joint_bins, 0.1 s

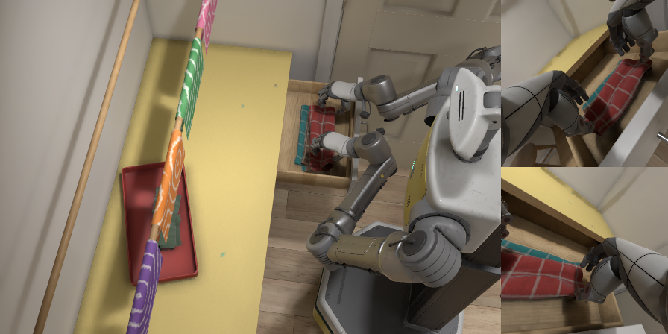R joints -28 52 -22 127 -13 -50 69, 381 -416 725, 16 -4 -99, 96 -23 17, 46, tips 14 20 134, 25 82 135, 7 82 135, -11 83 132. L joints 38 -6 -97 94 -11 -95 93, 356 -240 726, 16 -5 -99, -95 27 -17, 46, tips 13 -19 134, 25 -81 135, 6 -82 135, -11 -82 131. Torso joints 701. Base. Camera 349 768 2441, 12 -46 -88, -97 -26 0

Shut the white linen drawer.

128 130 128 131 126 126 130 113 128 128 128 128 128 128 128 128 128 128 128 128 129 128 129 131 127 125 127 113 128 128 128 128 128 128 128 128 128 128 128 128 128 128 128 128
